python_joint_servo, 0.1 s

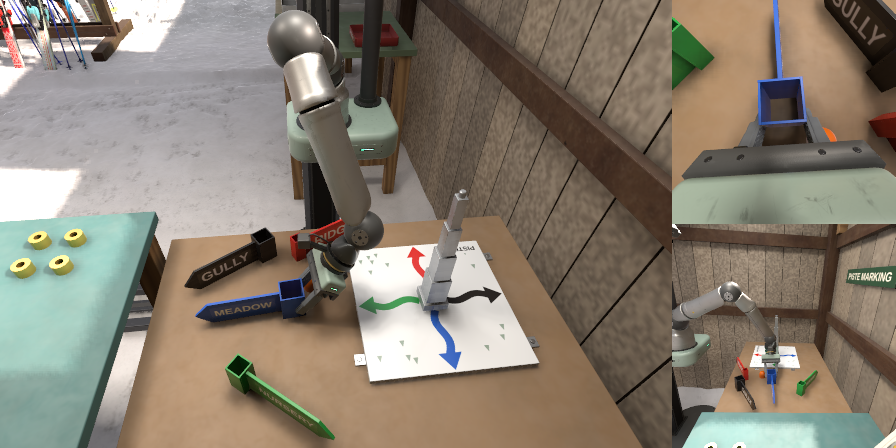R joints 16 57 25 98 102 -59 -34, 582 -103 33, 6 -60 -80, -99 -10 0, 50. Torso joints 510. Base. Camera 1100 -88 740, -72 9 -69, 11 99 1
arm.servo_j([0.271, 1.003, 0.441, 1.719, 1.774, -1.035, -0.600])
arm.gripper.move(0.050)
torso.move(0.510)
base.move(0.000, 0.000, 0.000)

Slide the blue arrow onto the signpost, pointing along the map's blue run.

arm.gripper.move(0.040)
